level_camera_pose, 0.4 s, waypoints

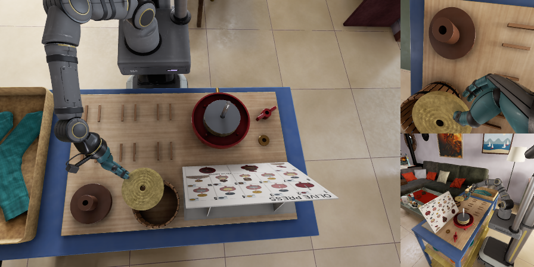R -170 760 99, 78 30 -54, -26 95 16, 32, tips 13 17 104, 18 61 105, 3 61 105. Base. Camera 1692, 8 95 31, 100 -9 0
R458690275578530446474595516032t500500500i500500500m500500500 B500500500

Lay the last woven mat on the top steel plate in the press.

R463690274570501429499600500031i500500499
